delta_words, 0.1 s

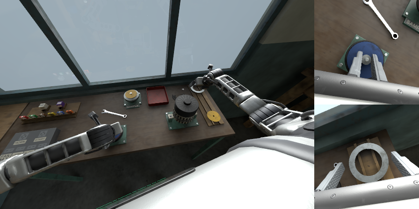R 298 506 570, -1 82 57, 100 0 3, 108. L -230 498 223, -25 85 47, 89 1 46, 21. Base. Head -20 52. Camera 1344, 0 79 62, 100 0 0

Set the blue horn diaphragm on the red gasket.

R right 0 L right 0 cw 1 close 21 B500500500
